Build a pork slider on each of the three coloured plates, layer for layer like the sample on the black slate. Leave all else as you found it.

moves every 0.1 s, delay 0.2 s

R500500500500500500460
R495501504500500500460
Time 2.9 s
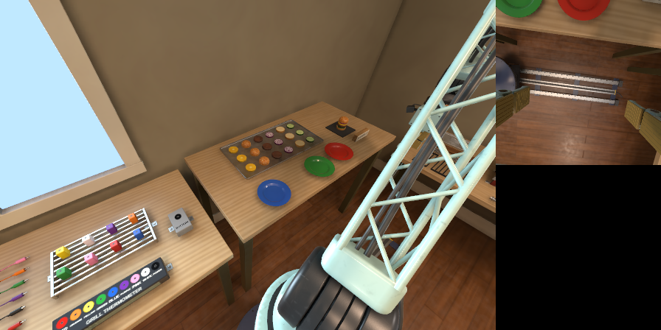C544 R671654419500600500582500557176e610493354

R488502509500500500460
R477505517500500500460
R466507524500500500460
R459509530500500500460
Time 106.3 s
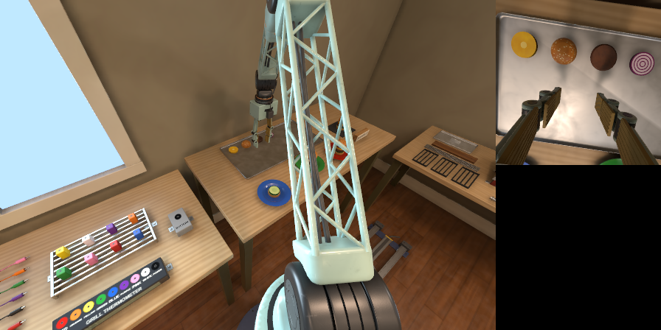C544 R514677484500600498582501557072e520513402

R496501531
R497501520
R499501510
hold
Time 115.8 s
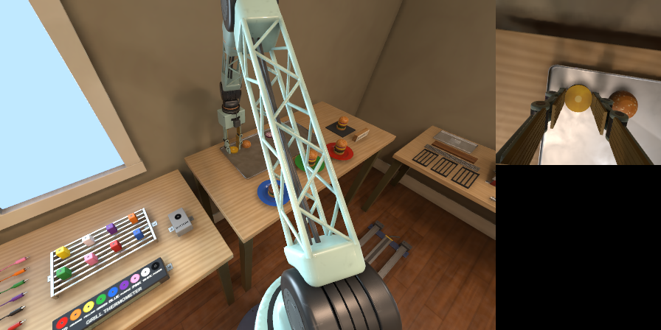C544 R474689478500600500582500557053e495517401

R508474487
R516472475
R523479465
R527488459
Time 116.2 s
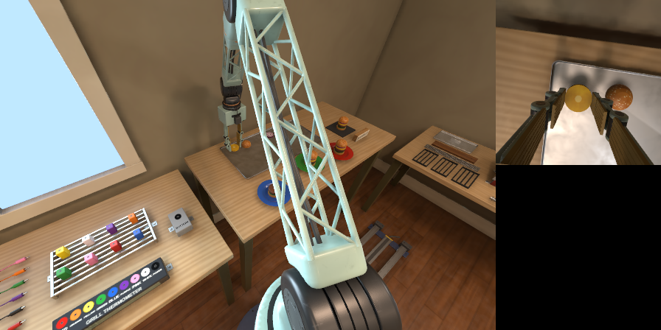C544 R478680473500600501582500557053e498508395

R530495456
R530495455
R530495455
R529496455
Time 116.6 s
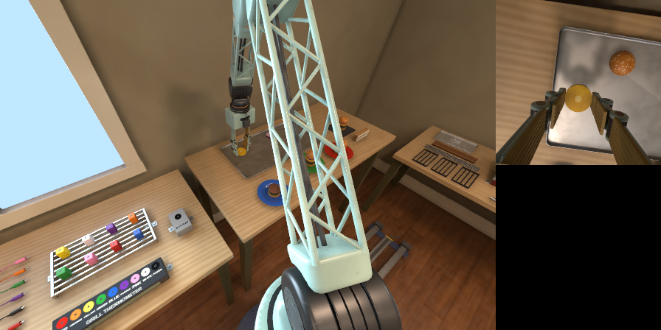C544 R489676455499600502582500557053e504496386

R530495455
R530495455
R530495455
R530495455
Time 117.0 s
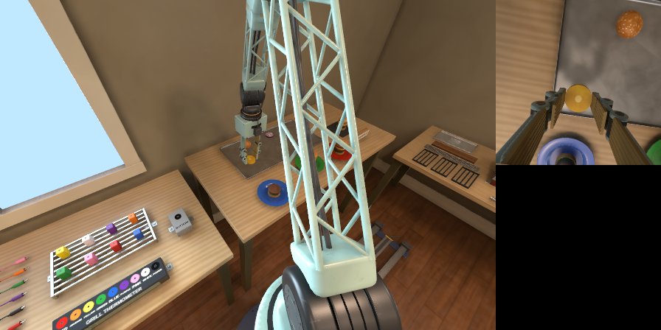C544 R501674436499600502582500557053e512486378

R529495455
R529496456
R526496461
R522497467
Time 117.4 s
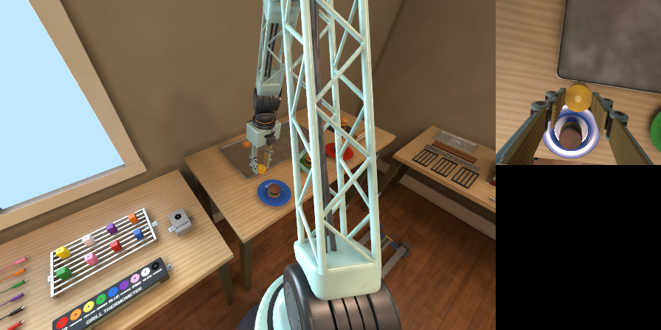C544 R513672417499600502582500557053e519479370

R515498477
R510499485
R505500493
hold
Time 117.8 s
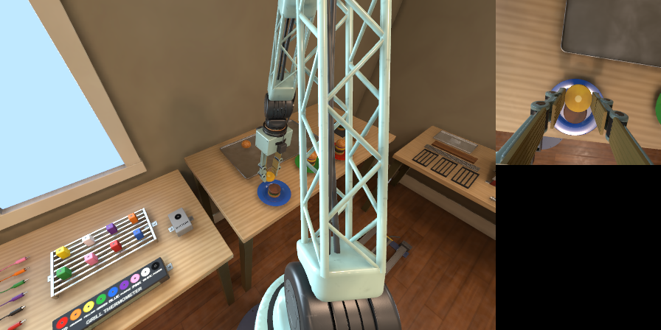C544 R520671407499600501582500557053e523475366

hold
hold
hold
R505501493
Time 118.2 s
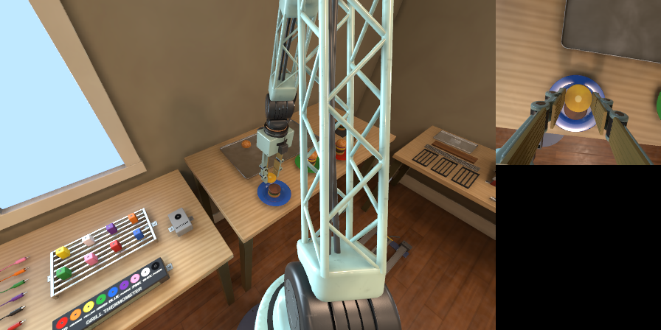C544 R521671406500600500583500557053e523475366

R510503486
R513507480
R512511481
R508515487
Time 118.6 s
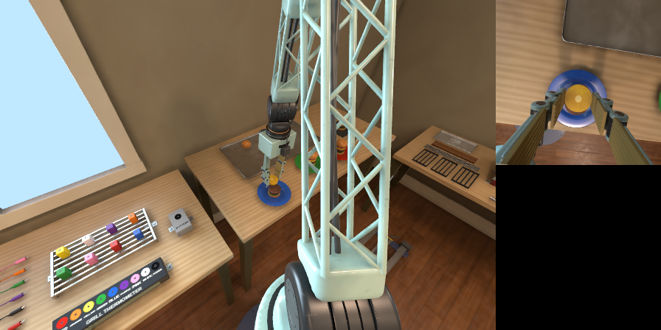C544 R524672401500600500582500557053e526475366

R504515495500500499514
R501511499
R500504500
hold
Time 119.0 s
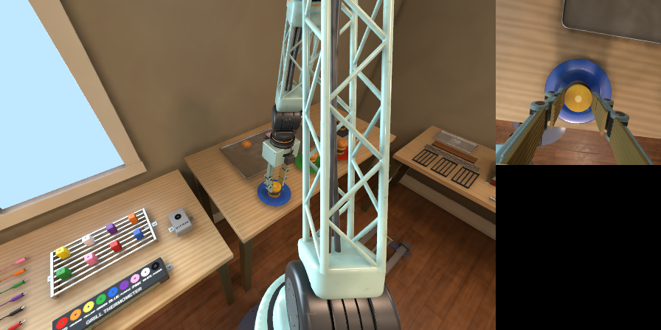C544 R526678398500600500582500557066e527479370

hold
hold
hold
hold
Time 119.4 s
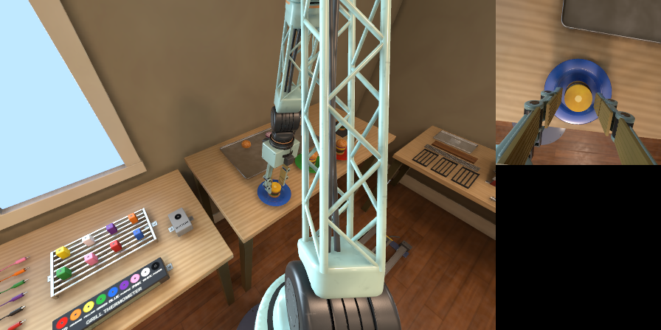C544 R526678398500600500582499557067e527479370

hold
R500491502
R500483507500500500497
R501481522
R501488540
R502496553
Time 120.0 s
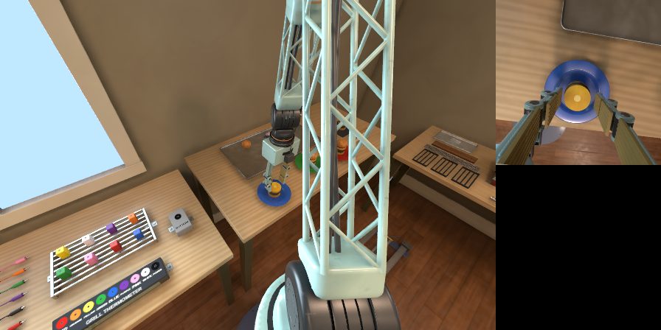C544 R526673400500600501582499557065e527475367

R502500555
R502504555
R502504556501500500500
R502504556
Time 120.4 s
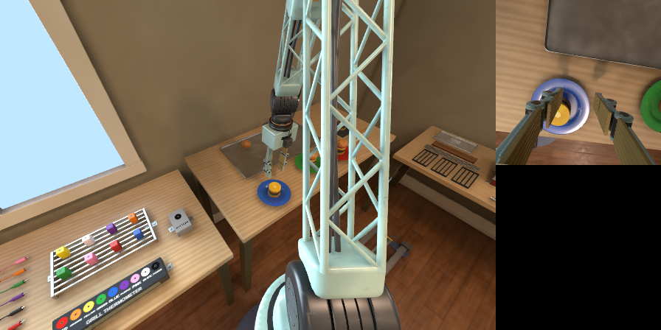C544 R527671421500600499582500557064e528481373

R502504557
R502505556
R502505556
R502505556
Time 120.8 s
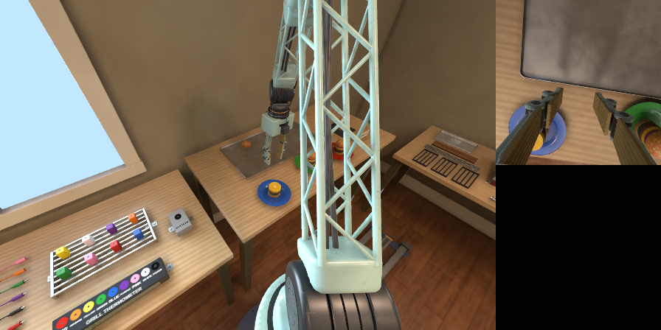C544 R528673444500600498582501557064e529490383

R502504556
R502504556
R501504556
R501505557
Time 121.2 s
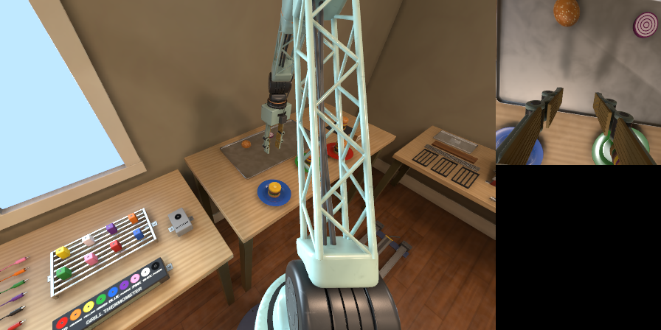C544 R529674467500600498582501557064e529501394

R501505556
R502505556
R502505555
R501505551
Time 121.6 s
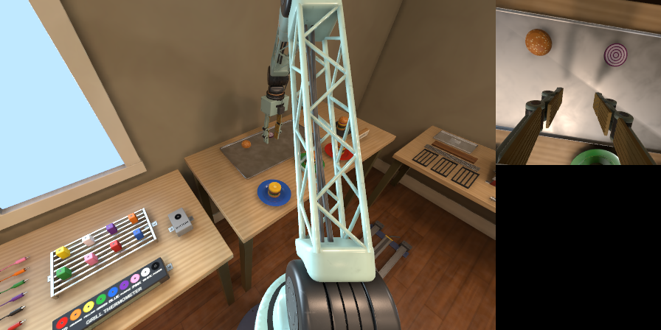C544 R530676490500600498582501557064e530516404

R501504543
R501503531
R501503521
R500502511
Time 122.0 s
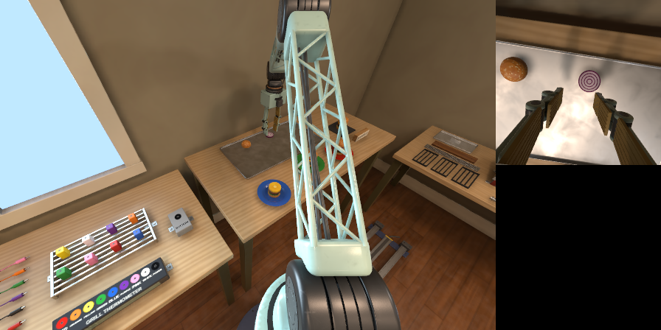C544 R530677510500600498582501557064e530530413

hold
hold
hold
R500510502
